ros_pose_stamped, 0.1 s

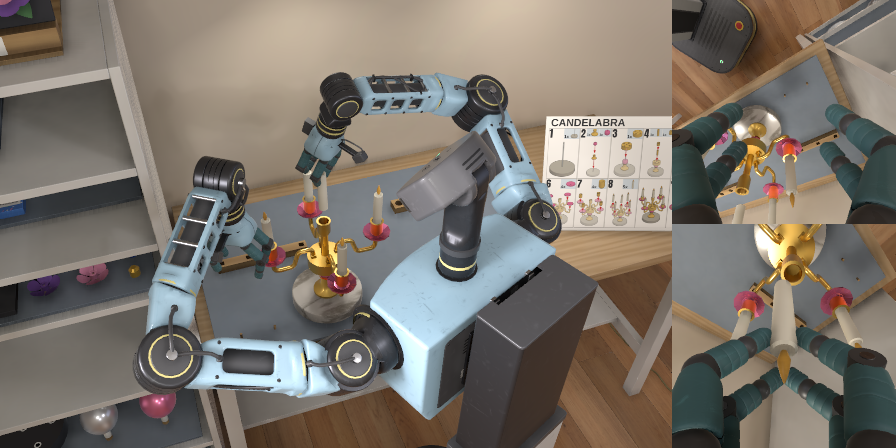R 476 -35 380, 31 10 -95, -33 94 -1, 14, tips 19 -15 130, 19 15 131, -19 6 127, -19 -6 127. L 383 222 359, 6 -9 -99, 81 58 0, 65, tips 18 40 131, 19 -41 131, -19 -40 131, -19 40 131. Base. Camera -433 656 1285, 57 -47 -68, -65 -76 -3
right_pose: {position: {x: 0.4761, y: -0.0353, z: 0.3796}, orientation: {x: -0.168, y: 0.972, z: 0.021, w: 0.163}}
right_gripper: {position: 0.0145}
right_thumb: {thumb_x: 0.0187, thumb_y: -0.0154, thumb_z: 0.1300}
right_index: {index_x: 0.0186, index_y: 0.0153, index_z: 0.1308}
right_middle: {middle_x: -0.0186, middle_y: 0.0060, middle_z: 0.1272}
right_ring: {ring_x: -0.0186, ring_y: -0.0061, ring_z: 0.1272}
left_pose: {position: {x: 0.3830, y: 0.2218, z: 0.3591}, orientation: {x: 0.456, y: 0.888, z: -0.026, w: 0.046}}
left_gripper: {position: 0.0648}
left_thumb: {thumb_x: 0.0184, thumb_y: 0.0405, thumb_z: 0.1308}
left_index: {index_x: 0.0186, index_y: -0.0406, index_z: 0.1311}
left_middle: {middle_x: -0.0186, middle_y: -0.0405, middle_z: 0.1312}
left_ring: {ring_x: -0.0186, ring_y: 0.0402, ring_z: 0.1311}
base: {forward: 0.0000, left: 0.0000, turn_left: 0.000}

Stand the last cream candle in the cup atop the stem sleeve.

right_pose: {position: {x: 0.4741, y: -0.0145, z: 0.3700}, orientation: {x: -0.189, y: 0.968, z: 0.029, w: 0.162}}
right_gripper: {position: 0.0004}
right_thumb: {thumb_x: 0.0186, thumb_y: -0.0040, thumb_z: 0.1260}
right_index: {index_x: 0.0186, index_y: -0.0018, index_z: 0.1237}
right_middle: {middle_x: -0.0186, middle_y: -0.0005, middle_z: 0.1238}
right_ring: {ring_x: -0.0186, ring_y: 0.0000, ring_z: 0.1237}
left_pose: {position: {x: 0.3829, y: 0.2215, z: 0.3591}, orientation: {x: 0.456, y: 0.888, z: -0.026, w: 0.047}}
left_gripper: {position: 0.0655}
left_thumb: {thumb_x: 0.0188, thumb_y: 0.0409, thumb_z: 0.1307}
left_index: {index_x: 0.0186, index_y: -0.0414, index_z: 0.1311}
left_middle: {middle_x: -0.0186, middle_y: -0.0402, middle_z: 0.1312}
left_ring: {ring_x: -0.0186, ring_y: 0.0399, ring_z: 0.1311}
base: {forward: -0.0001, left: 0.0002, turn_left: 0.000}
